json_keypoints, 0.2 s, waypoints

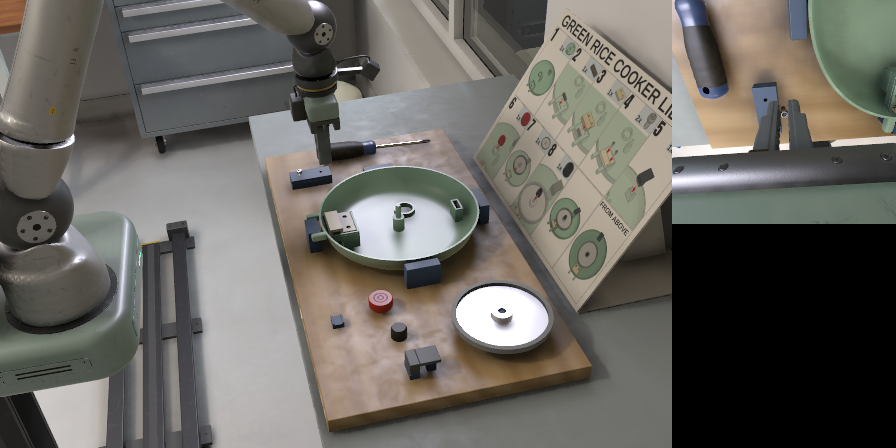R 469 173 91, 0 0 -100, 2 -100 0, 8. Camera 349 -932 778, 9 79 -60, 98 -17 -7
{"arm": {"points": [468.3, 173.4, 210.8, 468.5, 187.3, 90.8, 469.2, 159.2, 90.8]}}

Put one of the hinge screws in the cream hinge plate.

{"arm": {"points": [472.2, 125.3, 223.9, 472.3, 138.2, 103.9, 472.8, 112.2, 103.9]}}
